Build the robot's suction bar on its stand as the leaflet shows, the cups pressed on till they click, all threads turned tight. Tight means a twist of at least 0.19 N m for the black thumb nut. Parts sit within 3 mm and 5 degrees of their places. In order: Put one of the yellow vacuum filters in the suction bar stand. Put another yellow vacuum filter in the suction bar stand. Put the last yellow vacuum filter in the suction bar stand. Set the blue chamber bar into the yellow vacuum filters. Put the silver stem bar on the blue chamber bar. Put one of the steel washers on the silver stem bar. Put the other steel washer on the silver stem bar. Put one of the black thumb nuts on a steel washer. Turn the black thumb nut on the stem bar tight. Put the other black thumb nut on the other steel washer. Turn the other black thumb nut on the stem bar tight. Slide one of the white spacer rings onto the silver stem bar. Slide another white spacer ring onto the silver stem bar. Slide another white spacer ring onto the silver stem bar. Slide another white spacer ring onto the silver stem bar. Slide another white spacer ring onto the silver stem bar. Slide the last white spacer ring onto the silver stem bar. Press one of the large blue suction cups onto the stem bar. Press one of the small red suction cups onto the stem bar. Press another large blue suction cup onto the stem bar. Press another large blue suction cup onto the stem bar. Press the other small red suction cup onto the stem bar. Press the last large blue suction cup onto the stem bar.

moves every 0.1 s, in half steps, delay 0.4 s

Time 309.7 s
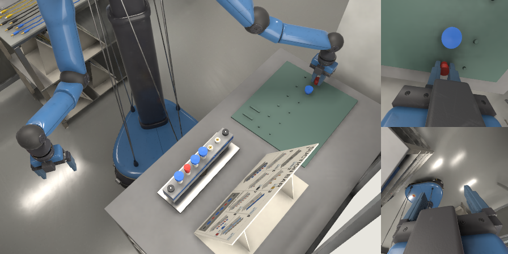C557 R373769372500600500405500470094e381733448 L622797496500600500424500565022e546714500

L448422460
L435438447
L426452440
L420466437
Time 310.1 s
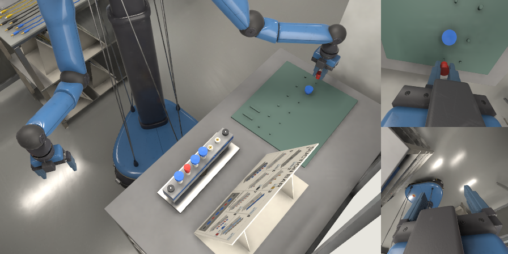C557 R373768372500600500405500470094e382733448 L621784495500600500424500565022e541718500

L418476433
L415486432
L415492432
L417496431499500498500
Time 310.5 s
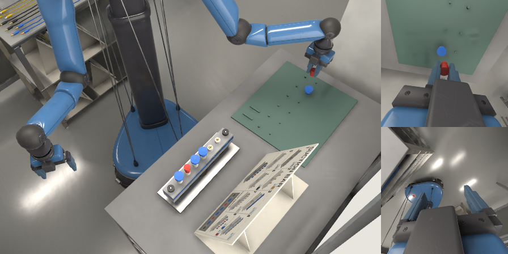C557 R373769372500600500405500470094e381733448 L607769484501600500424500565022e529725497

L417498431497500495500
L415500432495500496500
L417500431
L417502431496500500500
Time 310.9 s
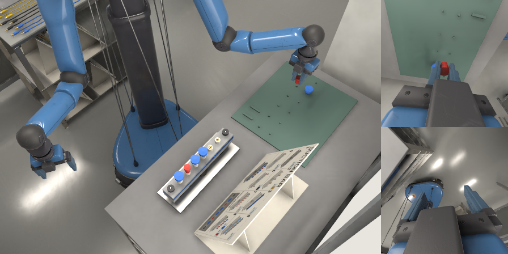C557 R373769372500600500405500470094e382733448 L589765470500600500424500565022e517731494

L417502431
L414502431
L414500431496500502500
L415500432
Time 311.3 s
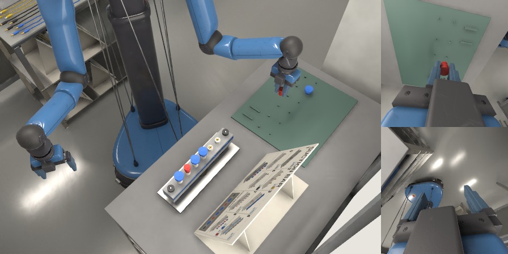C557 R373769372500600500405500470094e382733448 L571765455504600499424504565022e504734494

L417500431
L414502431
L414502431497500504500
L416500430
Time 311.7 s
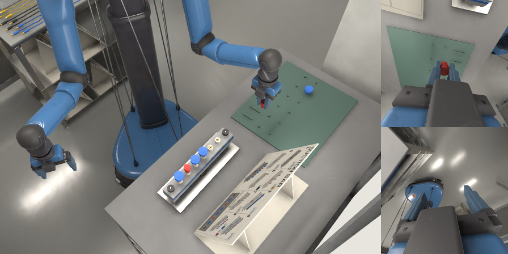C557 R373769372500600500405500470094e382733448 L553765440504600497424505565022e497735494

L417500431500500504500
L415500432
L415502432502500504500
L420504437504500503500
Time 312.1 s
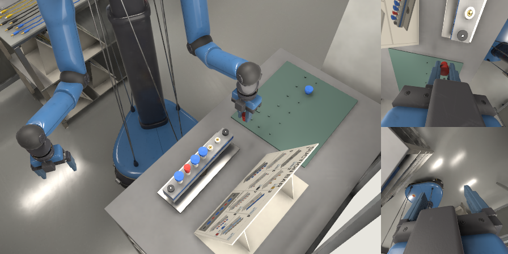C557 R373769372500600500405500470094e382733448 L534765425504600496424505565022e494735492

L429508445506500503500
L451512461
L471514477
L488510491
